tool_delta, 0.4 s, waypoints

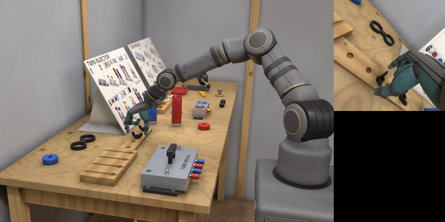R -97 436 1188, 0 100 -1, -95 0 31, 35, tips 13 7 105, 13 73 106, 5 36 62. Base. Camera 476, 0 29 96, 100 -2 0

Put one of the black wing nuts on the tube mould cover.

R500500504500500500491t500504500i500496500m500500501 B500500500
